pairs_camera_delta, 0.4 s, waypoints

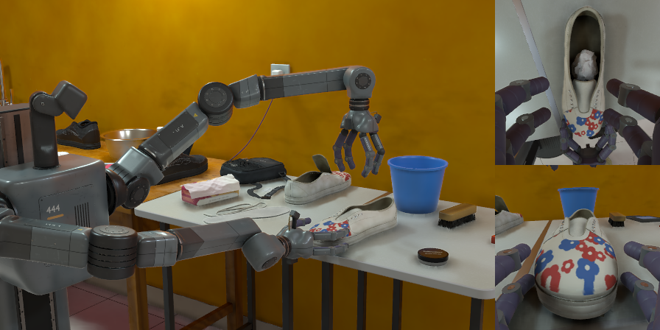R 222 198 1975, 70 -12 70, 71 15 -68, 117, tips 22 -68 176, 22 68 176, -22 68 176, -22 -68 176. L 333 8 2062, 2 97 23, 62 17 -77, 71, tips 22 45 175, 22 -45 176, -22 -45 176, -22 45 176. Camera 1545, -2 -97 -23

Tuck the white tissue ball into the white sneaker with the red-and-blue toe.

R: position x=+0 y=+0 z=+0 grip=+8 thumb thumb_x=+0 thumb_y=-4 thumb_z=+0 index index_x=+0 index_y=+3 index_z=+0 middle middle_x=+0 middle_y=+3 middle_z=+0 ring ring_x=+0 ring_y=-3 ring_z=+0 | L: position x=-13 y=-14 z=-7 rotation rx=+0.0 ry=-0.1 rz=+0.3 grip=+1 thumb thumb_x=+0 thumb_y=+0 thumb_z=+0 index index_x=+0 index_y=+0 index_z=+0 middle middle_x=+0 middle_y=+0 middle_z=+0 ring ring_x=+0 ring_y=+0 ring_z=+0
